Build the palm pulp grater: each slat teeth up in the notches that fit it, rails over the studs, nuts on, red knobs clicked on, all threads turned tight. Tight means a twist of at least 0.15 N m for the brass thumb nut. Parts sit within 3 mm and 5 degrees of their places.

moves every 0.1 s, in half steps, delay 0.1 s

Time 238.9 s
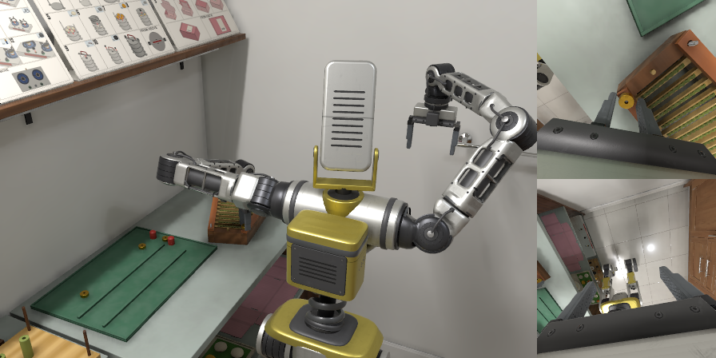C525 R618634587500600500590500456110e642594520 L480723632500600500448500586035e431646584

L500500500500396500500
L500500500500396500500e498506499
L500500500501396498500
L500500500501396498500
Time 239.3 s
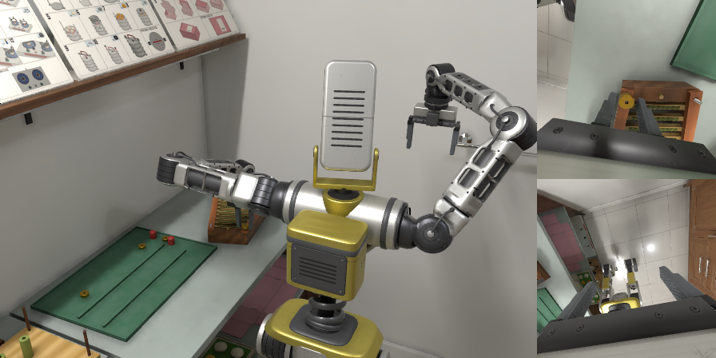C525 R618634587500600500590500456110e642594520 L480723632500600500403500523035e431646584

L500502500500394500500
L500500500500394500500
L500500500498396499500
L500500500500396500500
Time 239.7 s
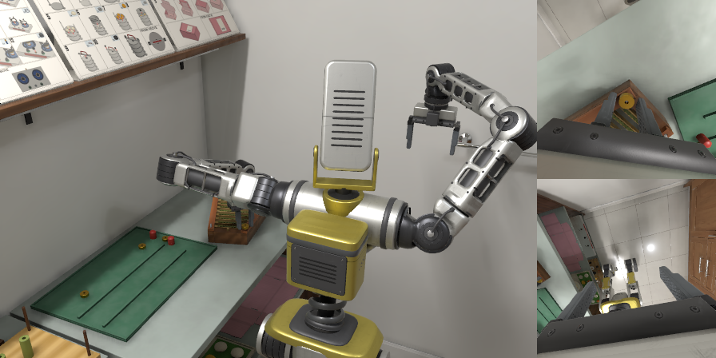C525 R618634587500600500590500456110e642594520 L480723632500600500421500439035e431646584

L500500500500396500500
L500500500501396498500
L500500500501396498500
L500500500500396500500
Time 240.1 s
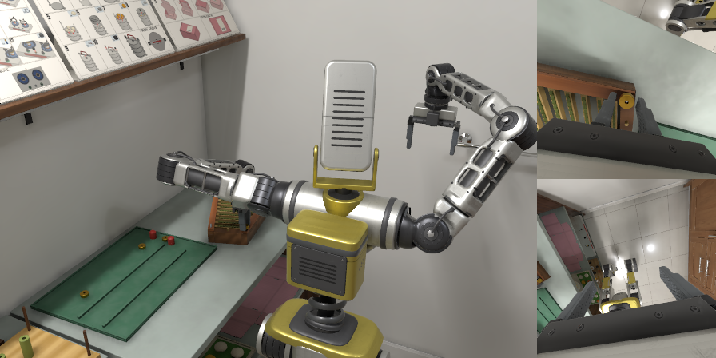C525 R618634587500600500590500456110e642594520 L480723632500600500478500402035e431646583

L500500500500402500500
L500500500500440500500
L500500500500478500500
hold
